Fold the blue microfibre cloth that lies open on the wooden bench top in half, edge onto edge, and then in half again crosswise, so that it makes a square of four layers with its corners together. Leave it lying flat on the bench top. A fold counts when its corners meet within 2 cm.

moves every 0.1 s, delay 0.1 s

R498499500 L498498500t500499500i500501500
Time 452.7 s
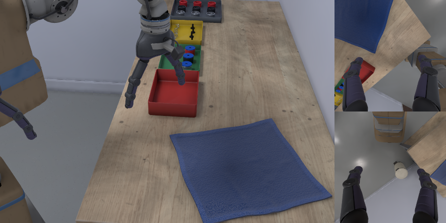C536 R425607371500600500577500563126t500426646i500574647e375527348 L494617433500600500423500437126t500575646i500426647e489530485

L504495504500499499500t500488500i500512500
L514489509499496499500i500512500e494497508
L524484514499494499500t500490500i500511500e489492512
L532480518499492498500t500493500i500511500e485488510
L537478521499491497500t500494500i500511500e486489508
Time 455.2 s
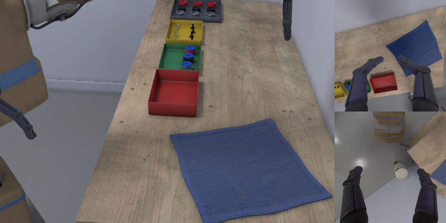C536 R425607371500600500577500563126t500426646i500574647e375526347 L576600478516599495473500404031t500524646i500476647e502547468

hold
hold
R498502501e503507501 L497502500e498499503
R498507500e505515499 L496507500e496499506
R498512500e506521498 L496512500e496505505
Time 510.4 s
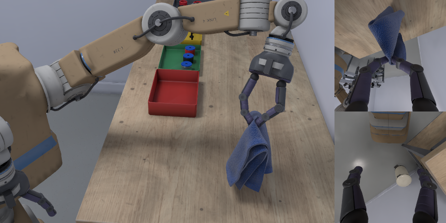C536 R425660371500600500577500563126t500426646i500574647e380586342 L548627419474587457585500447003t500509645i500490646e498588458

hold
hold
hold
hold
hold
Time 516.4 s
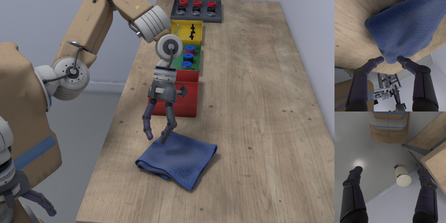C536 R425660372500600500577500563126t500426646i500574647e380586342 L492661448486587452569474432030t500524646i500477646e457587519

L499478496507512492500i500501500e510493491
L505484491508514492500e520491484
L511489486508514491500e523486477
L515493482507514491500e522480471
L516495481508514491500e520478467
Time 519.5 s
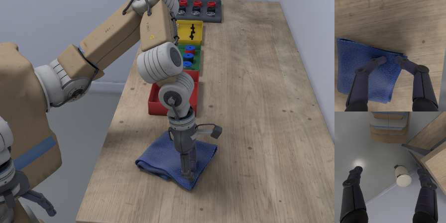C536 R425660372500600500577500563126t500426646i500574647e380586343 L515669422517598497480500402019t500519645i500483645e491581474

L499504500499500500500i500497500
L498504501i500497500
L499498500500500500500i500496500
L499497500i500496501
hold
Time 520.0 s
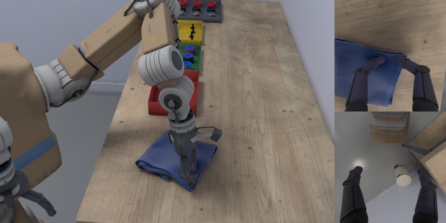C536 R425660372500600500577500563126t500426646i500574647e380586343 L515671422517598496480500402026t500522646i500480646e492582474

Li500496501
hold
Li500496502
Lt500498500i500498501
Lt500496500i500503501
L499500501t500496500i500504500
Lt500496500i500505500
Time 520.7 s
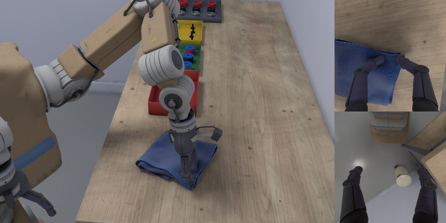C536 R425660372500600500577500563126t500426646i500574647e380586343 L515671422517598497480500402024t500520646i500479647e492581474

Lt500496500i500505500
L498500499t500496500i500505500
Lt500496500i500505500
L499500500t500495500i500505500
L499500500t500495500i500505500
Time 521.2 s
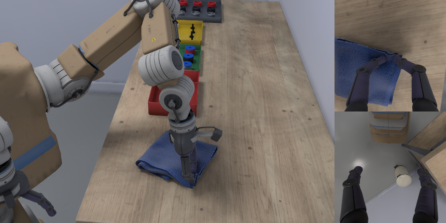C536 R425660371500600500577500563126t500426646i500574647e380586343 L515671422517598497480500402015t500515646i500483647e492582474

Lt500495500i500506500
Lt500494500i500501500
Lt500494499i500501499
Lt500493499
L499501500t500493499
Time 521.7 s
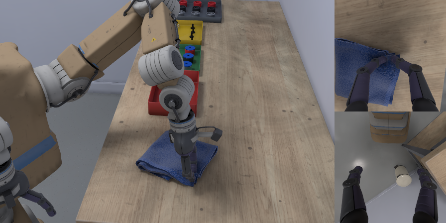C536 R425660371500600500577500563126t500426646i500574647e380586343 L515671422517598497480500402009t500509647i500483647e492582474

Lt500496499i500501499
Lt500490495i500515495
Lt500479487i500532484
Lt500470479i500545471
Li500543470
Li500543471
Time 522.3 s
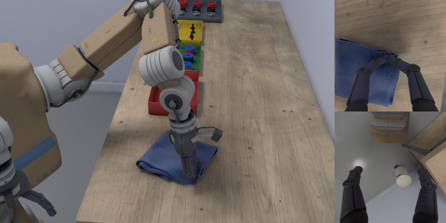C536 R425660372500600500577500563126t500426646i500574647e380586343 L515671422517598497480500402001t500503645i500486646e492582474

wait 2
L497493501
L497486501
L499478499
L503472497500499499500
L511475492500498499500
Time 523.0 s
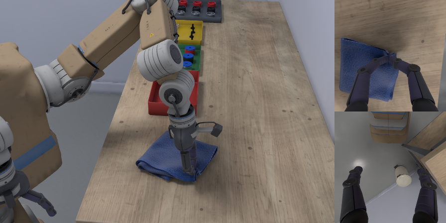C536 R425660372500600500577500563126t500426646i500574647e380586343 L515667422517598496479500402001t500503645i500486646e490580475

L518482488500497499500
L523490487499495498500
L525496488498494496500
L523498491498495496500
L518498493498496497500e507507490
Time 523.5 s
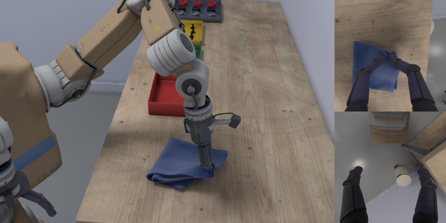C536 R425660371500600500577500563126t500426646i500574647e380586343 L526659417520598497487499401001t500503645i500486646e489576468

L509498497499498498500e506506494
Le503503497
hold
hold
hold
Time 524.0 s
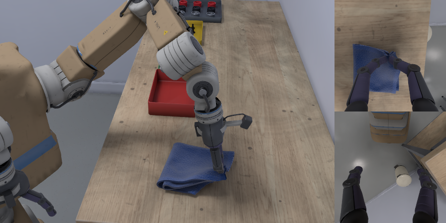C536 R425660372500600500577500563126t500426646i500574647e380586343 L531659415523597496490498401001t500503645i500486646e490578465

hold
hold
L495491501497500498500
L491482503493501497500
L487474505490502497500
L485470506488503496500
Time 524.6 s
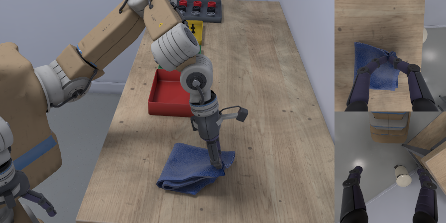C536 R425660371500600500577500563126t500426646i500574647e380586343 L529654415526596489489492401000t500503645i500486646e489578471

L484469506487503496500
L485470505488503496500
L488475504490502497500e490504527
L490481503493502498500e491502519
L494489502496501499500
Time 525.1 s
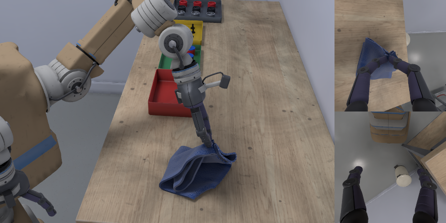C536 R425660372500600500577500563126t500426646i500574647e380586342 L522640417531589468483472406000t500504645i500487645e484580491

hold
hold
hold
hold
hold
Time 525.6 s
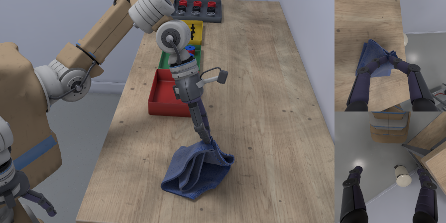C536 R425660372500600500577500563126t500426646i500574647e380586342 L522638418532588465482470406000t500504645i500487645e482581493

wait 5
L498499499
L496504495501502500500
L494510491502505501500
L492516486503508501500
L492520484503510501500
L492523485503510501500
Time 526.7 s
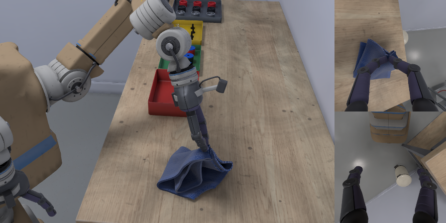C536 R425660371500600500577500563126t500426646i500574647e380586342 L520643414528590466476472407000t500504645i500487645e484580490

L492525486502509502500
L492525487502508502500
L493526488502509502500
L495526490501508502500
L497526493501507502500
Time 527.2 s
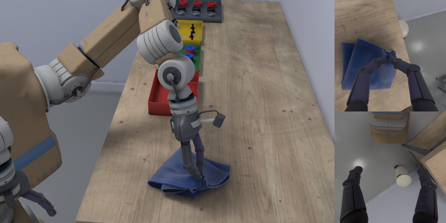C536 R425660371500600500577500563126t500426646i500574647e380586343 L516657406519592467461476411000t500504645i500487645e490582482

L500521498501505501500
L502514502500503501500
L501506503
hold
hold
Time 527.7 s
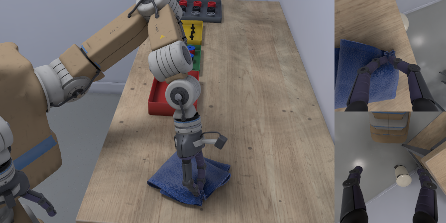C536 R425660372500600500577500563126t500426646i500574647e380586343 L517667405514593467455476414000t500504645i500487645e493586480

hold
Lt500476483i500538475
L499498500t500491493i500522489
Lt500510500i500501499
L499498500t500517501i500492501
Lt500516501i500489502
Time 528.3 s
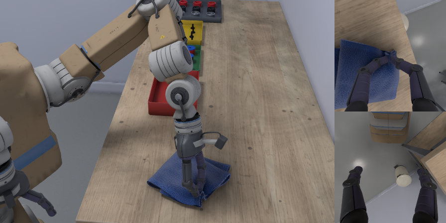C536 R425660372500600500577500563126t500426646i500574647e380586343 L517667405514593467455476414005t500510645i500489644e493586480

Lt500510501i500488502
Lt500502501i500491502
Li500493501
L499498501t500499500
L499497501i500497501
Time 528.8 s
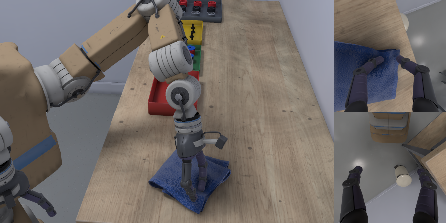C536 R425660371500600500577500563126t500426646i500574647e380586343 L517667405514593467455476414029t500522646i500476647e493586480

L498497500i500499501
L498496500
L498496500i500501500
L499496500
L498491500500498501500i500502500
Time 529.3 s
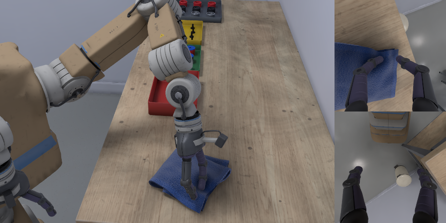C536 R425660372500600500577500563126t500426646i500574647e380586343 L517666405514593467455476414029t500522646i500476647e493586480

L498483500501494502500i500502500
L498479500502489503500i500502499
L498481500502485504500i500502499
L498485502501483505500
L497489504500483506500
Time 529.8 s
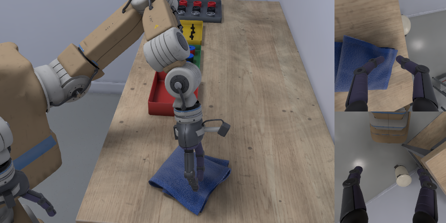C536 R425660371500600500577500563126t500426646i500574647e380586342 L517659405515595471473476407026t500522646i500479646e490581478

L497492506500483506500
L496494507500483506500
L495495509500482506500
L494496511500482506500
L494496512500483506500e502504505
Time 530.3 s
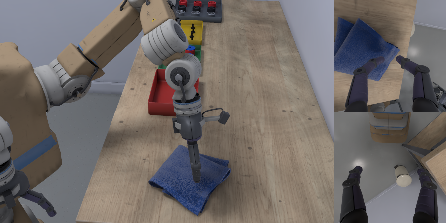C536 R425660371500600500577500563126t500426646i500574647e380586343 L515656409513596475507474404026t500522646i500479646e489580478

L494497511500483506500
L494498511500483506500
L494498511499483506500
L494498512498483505500
L494499512497483505500
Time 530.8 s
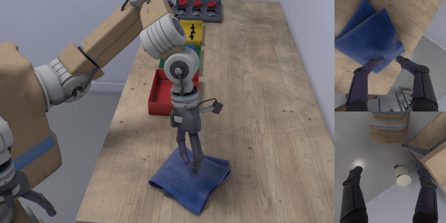C536 R425660371500600500577500563126t500426646i500574647e380586342 L513655415509597477540475412026t500522646i500479646e489582483

L494500512497483505500
L493501513497482505500
L493501513496482505500e498510517
L493502513496483504500e497510517
L493502514497483504500e497510517
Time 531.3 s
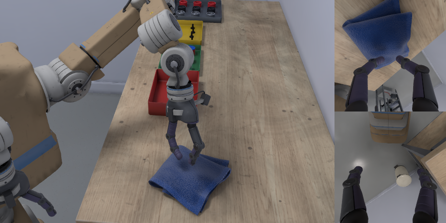C536 R425660372500600500577500563126t500426646i500574647e380586342 L510656422509596473569475432026t500522646i500479646e489587492

L493503515497483505500e496510517
L494503514497485504500e495509516
L494502511497489503500e495507512
L496501507499493502500
L497500503
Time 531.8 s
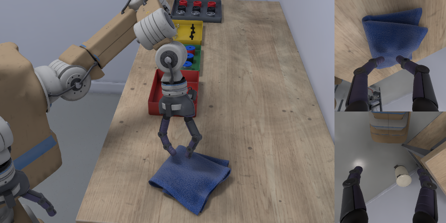C536 R425660372500600500577500563126t500426646i500574647e380586342 L508658428510595470585476454026t500522646i500479646e486593501

L498499500500499500500
hold
hold
L499499501501500501500
L499502500502501503500
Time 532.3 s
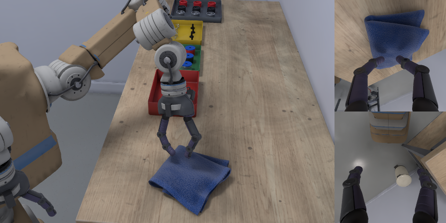C536 R425660372500600500577500563126t500426646i500574647e380586342 L507658429510595470586477455026t500522646i500479646e486593502

L500503499502501505500
L500504500502500505500
L500504500502500505500
L499504500502501505500
L500504499502501505500
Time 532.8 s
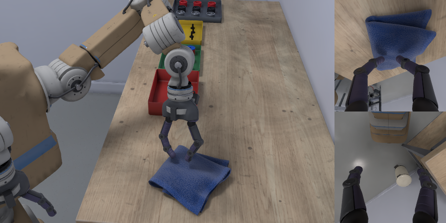C536 R425660372500600500577500563126t500426646i500574647e380586342 L508661428501596474588487454026t500522646i500479646e487591499

L500504500502501505500
L500504500502500504500
L499504500502500504500
L499504500502501505500
L499504500502501504500
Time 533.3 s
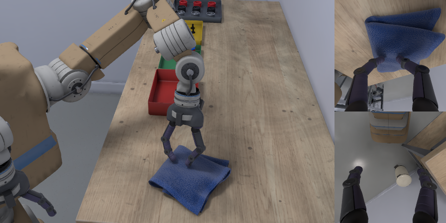C536 R425660372500600500577500563126t500426646i500574647e380586342 L508664428492597477588496452026t500522646i500479646e489590494

L499504500501500502500
L499504500
L498504500500500500500
L498504500
L499504500
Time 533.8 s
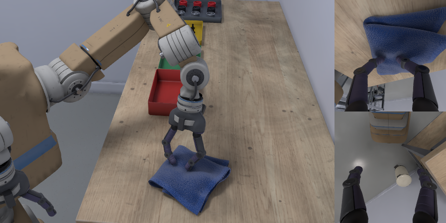C536 R425660372500600500577500563126t500426646i500574647e380586342 L508667428488597479588500452026t500522646i500479646e491590492

L499505501
L498505501
L498504500
L499497500
hold
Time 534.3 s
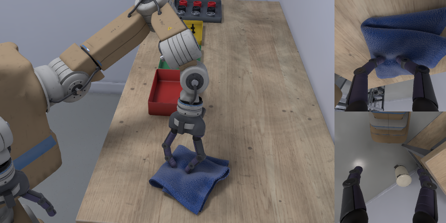C536 R425660372500600500577500563126t500426646i500574647e380586342 L508670428489597479588500452025t500521646i500479646e492591492

hold
L498499501
hold
Lt500501501
L495499499500497500500
L490499497501493500500
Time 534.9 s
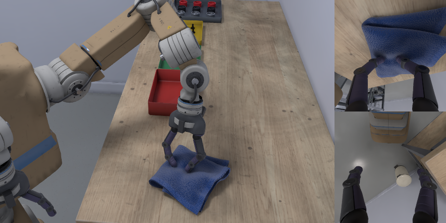C536 R425660371500600500577500563126t500426646i500574647e380586343 L508669428489597479588500452026t500522646i500479646e491591492

L485499496502489500500
L479498495502485500500
L476498493502483499500t500499500i500499501
L474498493502482500500
L474498493502483500500
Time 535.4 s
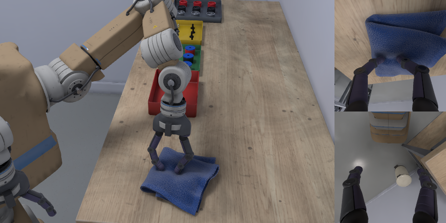C536 R425660372500600500577500563126t500426646i500574647e380586342 L500669425495598480597500475027t500522647i500479647e490590493

L474498492502484500500
L474499492502486501500
L475499493502487501500
L477498493502490501500t500498499
L480498494502493501500
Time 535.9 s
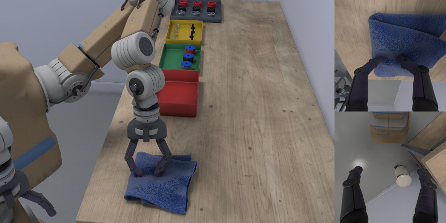C536 R425660371500600500577500563126t500426646i500574647e380586343 L487668421501599483600500502027t500522647i500479647e488583487

L486499496501496501500
L493499498i500501500
hold
L498499500500500500500
hold
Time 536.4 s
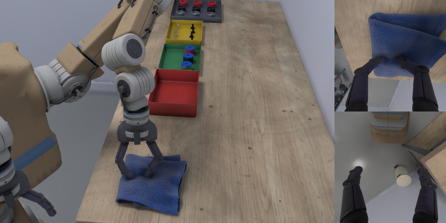C536 R425660372500600500577500563126t500426646i500574647e380586343 L482668420501599485600500507025t500521646i500479647e487579482

hold
L500489499499501500500t500500501
L502480497498502500500t500501500
L507477491495505500500
L514479484492507500500
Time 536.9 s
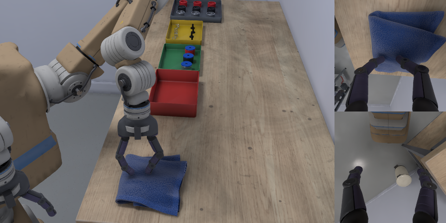C536 R425660372500600500577500563126t500426646i500574647e380586343 L483663418501598482600500505025t500521646i500479647e486578484

L520485478491508500500
L522492474491508500500
L523500472492507500500
L522506474493507500500
L517508479494505499500
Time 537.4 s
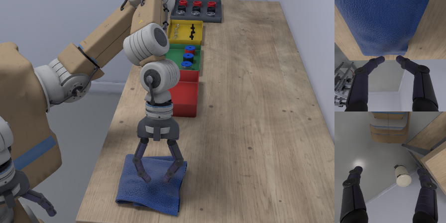C536 R425660371500600500577500563126t500426646i500574647e380586343 L495659405496595468600501491026t500522646i500479647e489582483

L512507486495503499500
L505504493
hold
hold
hold
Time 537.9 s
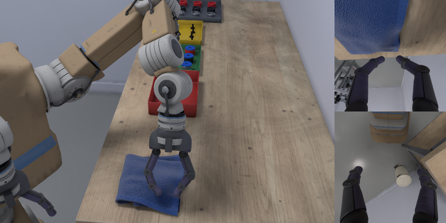C536 R425660372500600500577500563126t500426646i500574647e380586343 L500662400495593463599500486026t500522646i500479647e492584480

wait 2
L498499500
L497502500
L497504499
L498504499499499500500
L498503499
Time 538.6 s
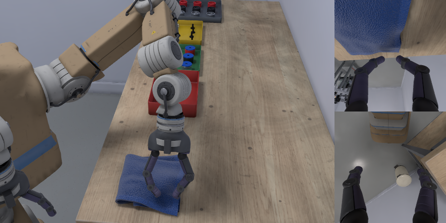C536 R425660372500600500577500563126t500426646i500574647e380586343 L499663400495593463599500487026t500522646i500479647e492585479

L497504500500498500500
L497504500
L497504500500499500500
L498504500500499500500
L498504499
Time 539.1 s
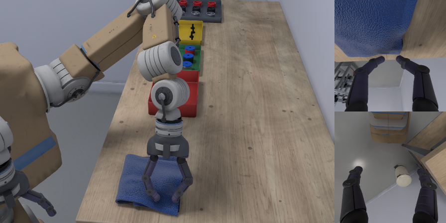C536 R425660371500600500577500563126t500426646i500574647e380586343 L499666399496593463599500489026t500522646i500479647e493586479

L497504499500499500500
L497504500
L498504500500499500500
L498504500
L498503500
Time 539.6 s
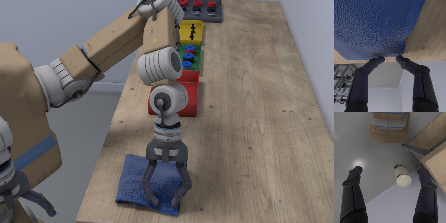C536 R425660371500600500577500563126t500426646i500574647e380586343 L498669399496593463600500491026t500522646i500479647e494587478

L499503500
L499503500
L499503500
L498503500
L498504500
